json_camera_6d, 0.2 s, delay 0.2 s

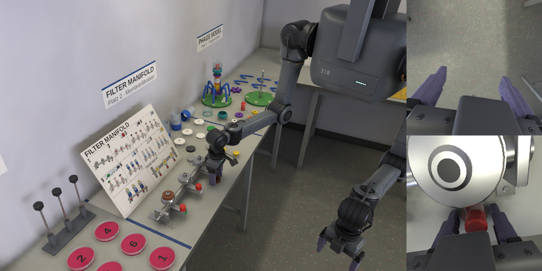R 55 187 1318, 0 83 56, 46 -50 74, 57. L 413 383 938, 0 83 56, -65 -42 63, 94. Base. Camera 904, 0 -83 -56
{"right": {"position": [0.055, 0.187, 1.318], "rotation": [-0.890, -0.253, 0.380, 0.457, -0.499, 0.736], "gripper": 0.057}, "left": {"position": [0.413, 0.383, 0.938], "rotation": [-0.761, 0.364, -0.538, -0.649, -0.423, 0.632], "gripper": 0.094}, "base": [0.000, 0.000, 0.000]}

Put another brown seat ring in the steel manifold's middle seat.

{"right": {"position": [0.055, 0.187, 1.318], "rotation": [-0.890, -0.253, 0.380, 0.457, -0.498, 0.737], "gripper": 0.032}, "left": {"position": [0.413, 0.383, 0.938], "rotation": [-0.761, 0.364, -0.538, -0.649, -0.423, 0.632], "gripper": 0.094}, "base": [0.000, 0.000, 0.000]}
